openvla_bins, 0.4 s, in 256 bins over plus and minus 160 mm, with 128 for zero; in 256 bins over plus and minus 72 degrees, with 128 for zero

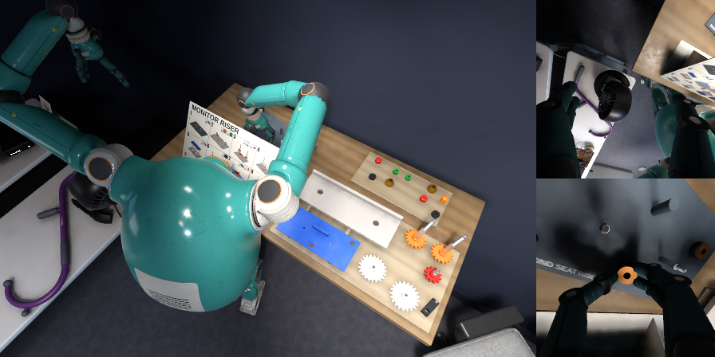R -15 -157 1281, 26 56 79, 93 6 -35, 19, tips 0 -19 145, 12 18 147, -12 18 146. L -536 -325 1007, 3 54 84, 97 19 -16, 126, tips 0 75 145, 12 -74 147, -12 -74 147. Base. Camera 1876, -3 -54 -84

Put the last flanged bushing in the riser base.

130 128 128 130 121 133 10 128 128 128 128 128 128 128 128 128 128 128 128 128 128 128 255 128 128 128 128 128 128 128 128 128 128 128 128
